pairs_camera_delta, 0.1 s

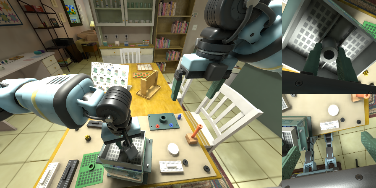R 164 4 298, 0 78 62, 100 -5 7, 110. L -61 189 356, 0 78 62, -97 15 -19, 27. Base. Camera 618, 0 -78 -62

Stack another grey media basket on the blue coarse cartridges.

R: position x=+0 y=+0 z=+0 | L: position x=+0 y=+5 z=+4 rotation rx=+0.0 ry=-0.1 rz=+0.0 grip=-27 | base forward=+0 left=+0 turn_left=+0.0
